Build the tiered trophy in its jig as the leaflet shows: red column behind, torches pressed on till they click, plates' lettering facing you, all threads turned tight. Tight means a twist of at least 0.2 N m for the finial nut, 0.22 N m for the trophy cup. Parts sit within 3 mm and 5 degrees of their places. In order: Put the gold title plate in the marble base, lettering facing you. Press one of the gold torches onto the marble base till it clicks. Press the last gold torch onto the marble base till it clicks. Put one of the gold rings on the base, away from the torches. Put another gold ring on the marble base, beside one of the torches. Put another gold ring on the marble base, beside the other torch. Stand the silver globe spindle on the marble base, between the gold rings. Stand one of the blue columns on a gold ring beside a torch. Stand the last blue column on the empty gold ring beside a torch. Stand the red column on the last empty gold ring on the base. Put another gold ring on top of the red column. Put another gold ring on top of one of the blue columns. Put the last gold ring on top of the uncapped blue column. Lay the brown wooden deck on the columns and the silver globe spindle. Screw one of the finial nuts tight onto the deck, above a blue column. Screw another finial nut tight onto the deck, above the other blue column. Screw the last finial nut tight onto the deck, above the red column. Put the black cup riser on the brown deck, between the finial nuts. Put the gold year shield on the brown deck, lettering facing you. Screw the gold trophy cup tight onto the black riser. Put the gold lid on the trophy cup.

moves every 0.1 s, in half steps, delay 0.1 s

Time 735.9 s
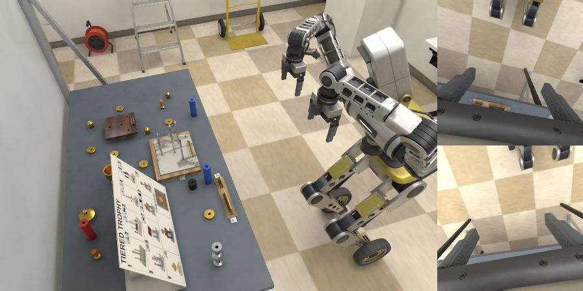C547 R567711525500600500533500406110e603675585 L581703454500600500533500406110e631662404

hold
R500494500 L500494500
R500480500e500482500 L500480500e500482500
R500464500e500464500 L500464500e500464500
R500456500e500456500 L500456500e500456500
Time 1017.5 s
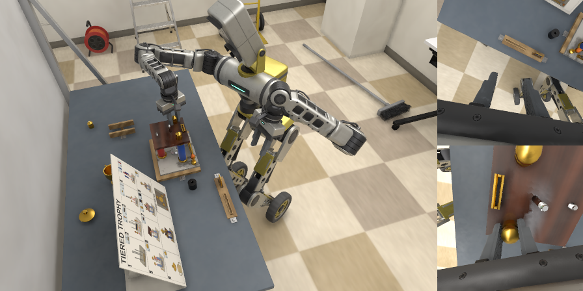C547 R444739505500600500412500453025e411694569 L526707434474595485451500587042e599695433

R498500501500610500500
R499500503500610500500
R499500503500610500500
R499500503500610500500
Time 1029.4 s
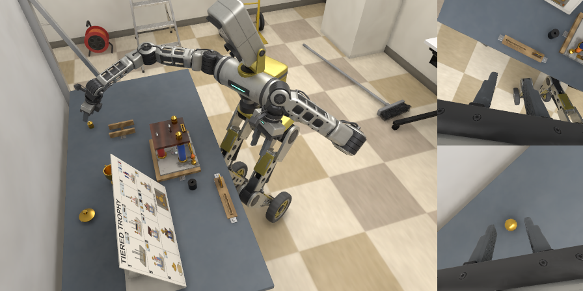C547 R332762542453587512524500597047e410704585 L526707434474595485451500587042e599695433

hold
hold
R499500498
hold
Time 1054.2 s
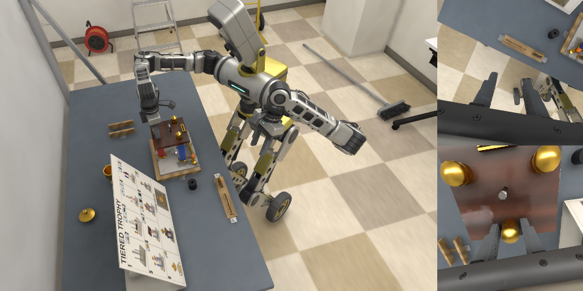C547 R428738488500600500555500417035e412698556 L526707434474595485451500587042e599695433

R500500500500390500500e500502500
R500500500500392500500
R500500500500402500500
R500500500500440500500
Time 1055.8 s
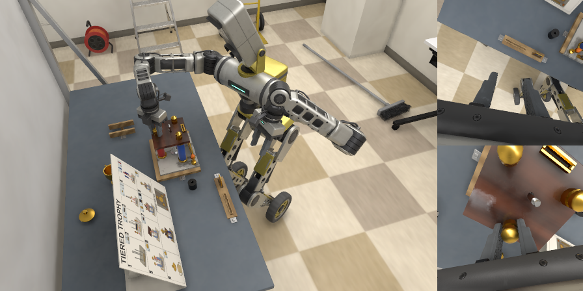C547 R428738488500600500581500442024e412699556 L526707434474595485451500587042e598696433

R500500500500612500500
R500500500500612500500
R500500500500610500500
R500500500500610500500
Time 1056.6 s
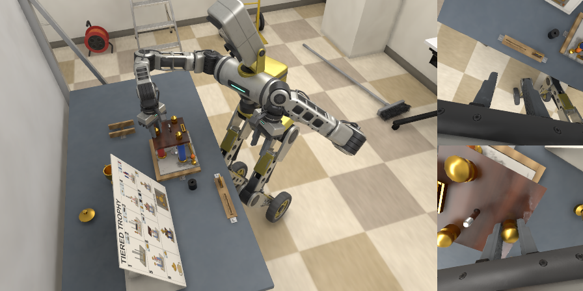C547 R428738488500600500426500432024e412694557 L526707434474595485451500587042e599695433

R500500500501612502500
R500500500501612502500
R500500500500610500500
R500500500500610500500
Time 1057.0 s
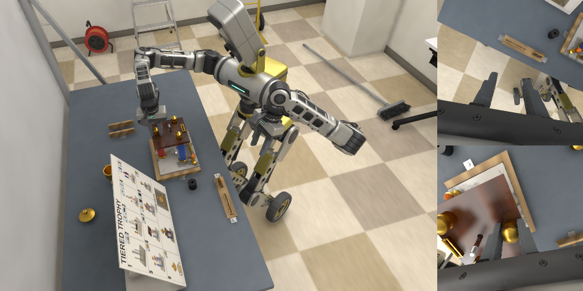C547 R428738488500600500400500499024e413692557 L526707434474595485451500587042e599696433

R500500500501610502500
R500500500501610502500
R500500500501610502500e505480502
R500500500501610502500
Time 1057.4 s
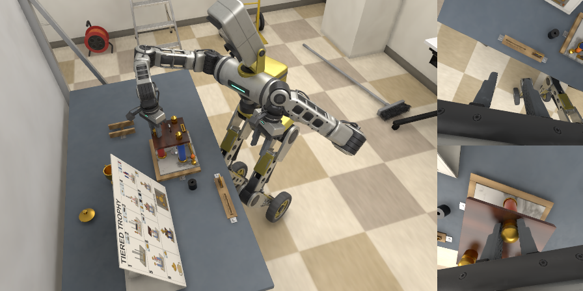C547 R428738488500600500440500580024e413689558 L526707434474595485451500587042e599695433

R500500500501610502500
R500500500501610502500
R500500500501610502500
R500500500500610500500
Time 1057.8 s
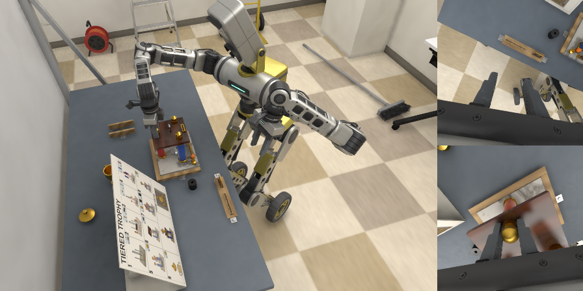C547 R428739488500600500519500598024e414687558 L526707434474595485451500587042e599695433

R500500500500610500500
R500500500500608500500e507480501
R500500500500598500500
R500500500500560500500
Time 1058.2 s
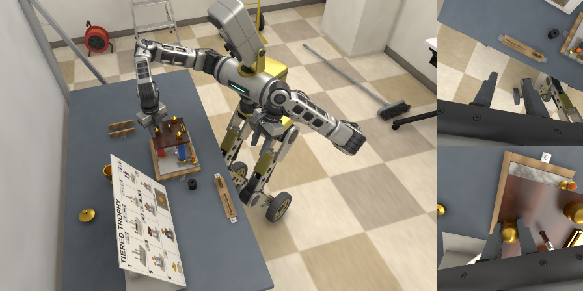C547 R428739488500600500579500562024e415684559 L526707434474595485451500587042e599695433

R500500500500522500500
hold
hold
R500500500500500500510
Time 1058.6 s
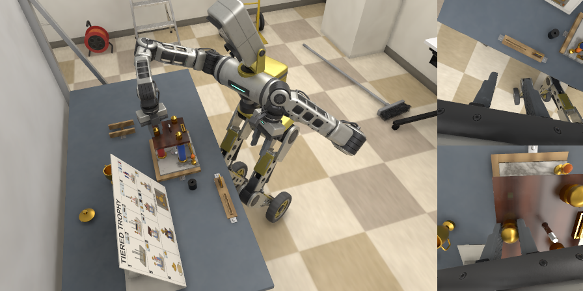C547 R428739488500600500588500547024e416683559 L526707434474595485451500587042e599695433

hold
hold
hold
R500500500500492500500
R500500500500456500500
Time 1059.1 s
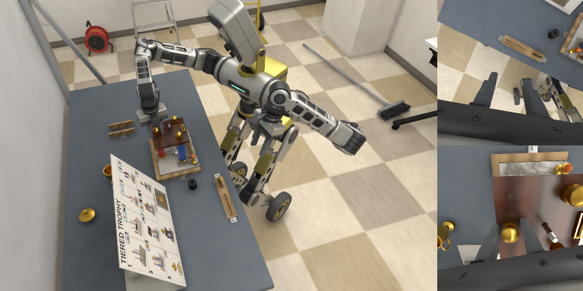C547 R428739488500600500588500547034e416683559 L526707434474595485451500587042e599695433

R500500500500418500500
R500500500500398500500
R500502500500390500500
R500500500501390502500
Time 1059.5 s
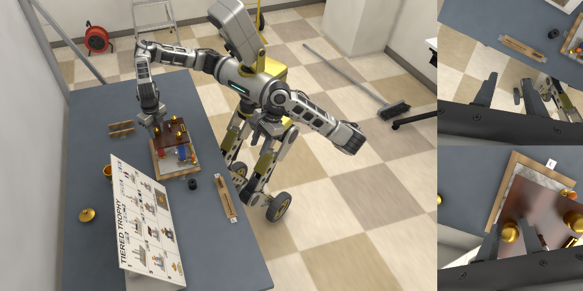C547 R428739488500600500553500585034e415685559 L526707434474595485451500587042e599695433

R500500500501390502500
R500500500500390500500e497508499
R500502500500390500500
R500500500500390500500
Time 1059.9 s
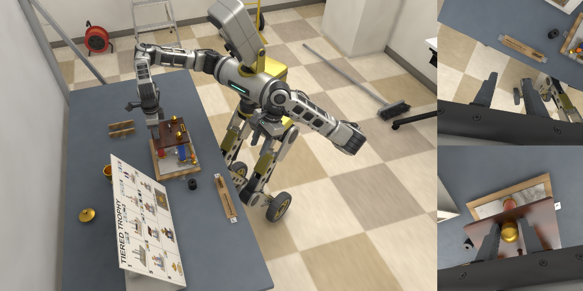C547 R428739488500600500473500596034e414688558 L526707434474595485451500587042e599695433

R500500500502390499500
R500500500502390499500
R500500500500388500500
R500500500500388500500e498506501
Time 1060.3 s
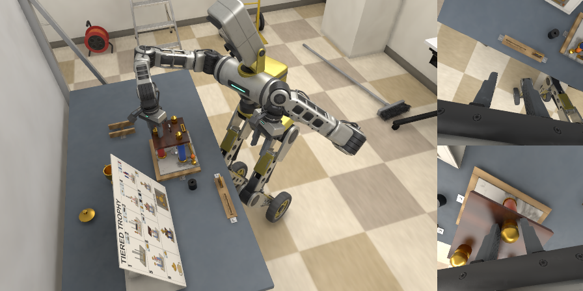C547 R428739488500600500410500545034e413691558 L526707434474595485451500587042e599695433

R500500500500390500500
R502500499500390500500
R500500500500390500500
R500500500500390500500
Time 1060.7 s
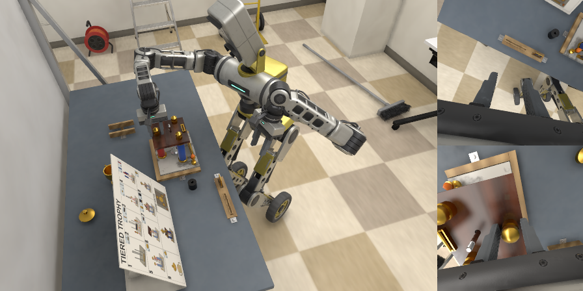C547 R428739488499600500412500453034e412694557 L526707434474595485451500587042e599695433

R500500500502390499500
R500500500502390499500e500502500
R500500500500390500500
R500500500500390500500
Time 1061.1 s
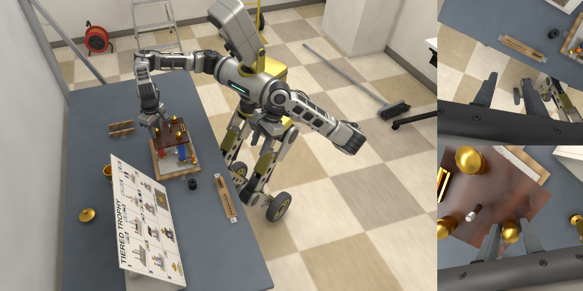C547 R428739488500600500465500406034e412695557 L526707434474595485451500587042e599695433

R500500500500390500500
R499500498500390500500
R500500500502390499500
R500500500502390499500
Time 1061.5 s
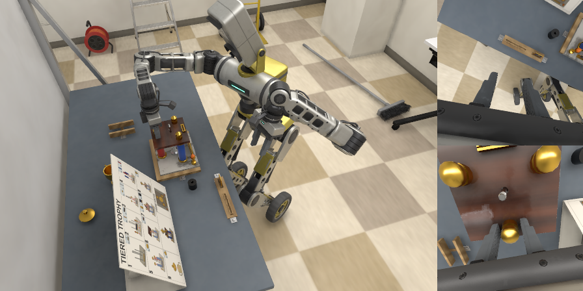C547 R428738487500600500555500416034e412698556 L526707434474595485451500587042e599695433

R500502500500390500500e500500500
R500500500500392500500
R500498500500402500500
R500500500500440500500
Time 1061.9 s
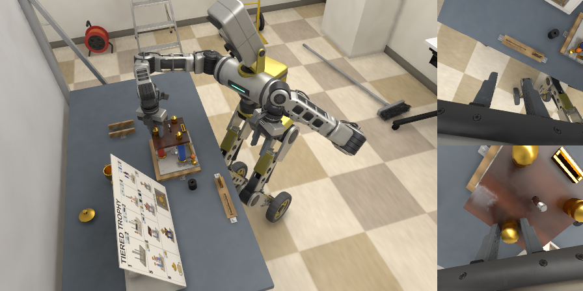C547 R428739488500600500597500474034e412698556 L526707434474595485451500587042e599696433

R500500500500478500500
hold
R500500500500502500466
hold
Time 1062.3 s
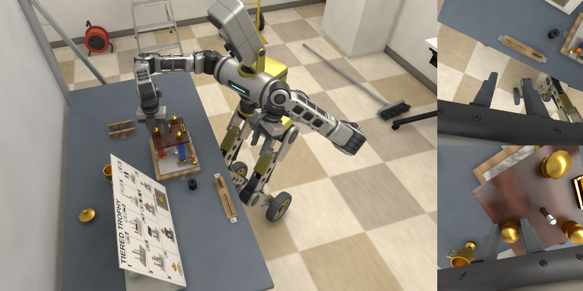C547 R428738488500600500600500501034e412699556 L526707434474595485451500587042e599696433

R500500500500500500500
hold
R500502500500508500500
R500502500500544500500
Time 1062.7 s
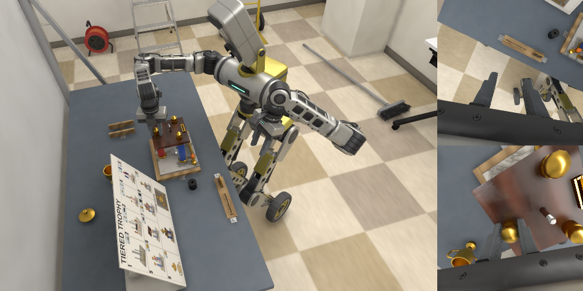C547 R428739488500600500600500498025e412699556 L526707434474595485451500587042e598696433

R500502500500582500500
R500502500500602500500
R500502500500608500500
R500502500500610500500
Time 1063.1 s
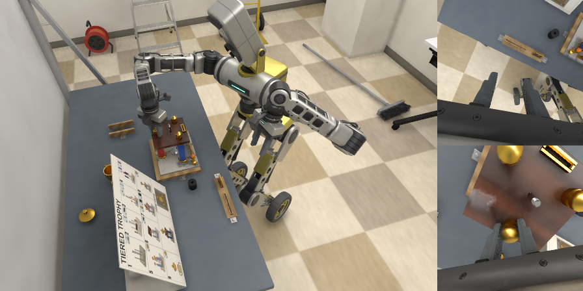C547 R428739488500600500575500434025e412698556 L526707434474595485451500587042e598696433

R500502500500612500500e502486504
R500502500500612500500
R500502500500610500500
R500502500500610500500
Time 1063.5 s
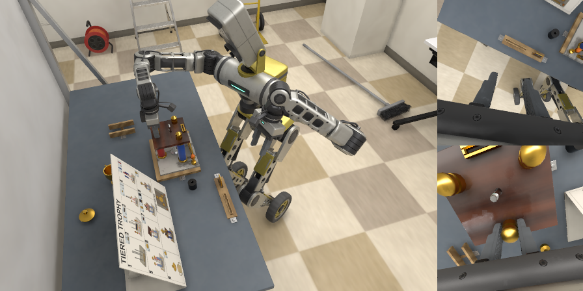C547 R428739488500600500501500400025e412696557 L526707434474595485451500587042e599696433

R500502500500610500500
R500502500500610500500
R500502500501610502500e502486504
R500502500501610502500
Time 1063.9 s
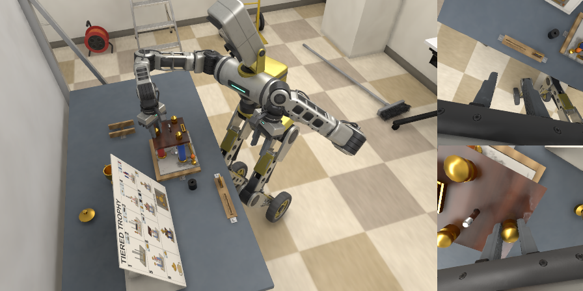C547 R428739488500600500426500432025e412694557 L526707434474595485451500587042e599695433

R500502500500610500500
R500502500500610500500
R500502500501610502500
R500502500501612502500
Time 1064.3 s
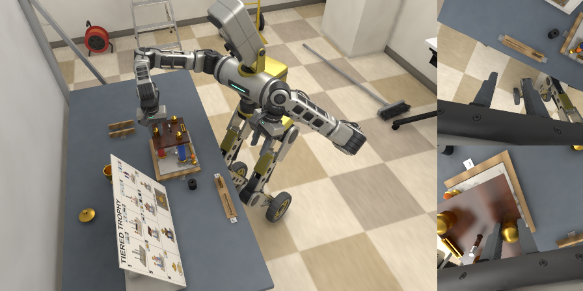C547 R428739488500600500400500499025e413693557 L526707434474595485451500587042e599695433

R500502500501612502500e504486503
R500502500501610502500
R500502500501610502500
R500502500501610502500
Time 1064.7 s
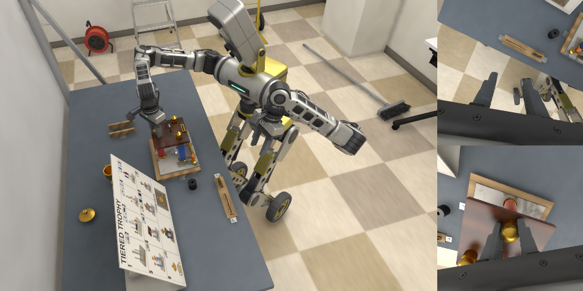C547 R428739488500600500432500574025e413690558 L526707434474595485451500587042e599695433

R500502500501610502500e505482502
R500502500501610502500
R500502500501610502500
R500502500500610500500
